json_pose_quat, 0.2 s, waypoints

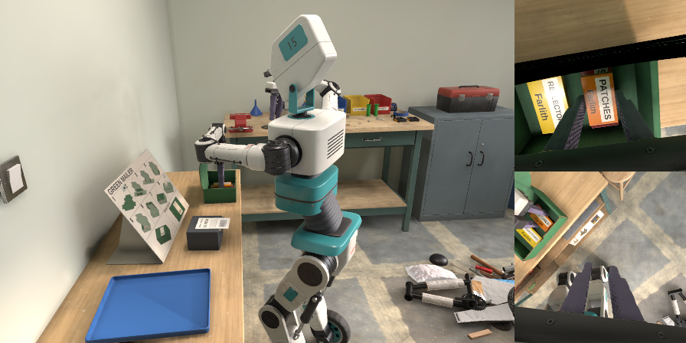R 336 -291 315, 10 11 -99, -34 -93 -14, 28. L 500 -55 35, 0 0 -100, 54 -84 0, 48. Base. Camera -471 1220 698, 48 -80 -36, -86 -51 -3
{"right": {"position": [0.336, -0.291, 0.315], "rotation": [0.062, -0.982, 0.176, -0.042], "gripper": 0.028}, "left": {"position": [0.500, -0.055, 0.035], "rotation": [0.000, 0.960, 0.281, -0.001], "gripper": 0.048}, "base": [0.000, 0.000, 0.000]}

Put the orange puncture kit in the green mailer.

{"right": {"position": [0.337, -0.291, 0.315], "rotation": [0.061, -0.982, 0.171, -0.040]}, "left": {"position": [0.500, -0.054, 0.030], "rotation": [-0.001, 0.960, 0.281, -0.001], "gripper": 0.065}}
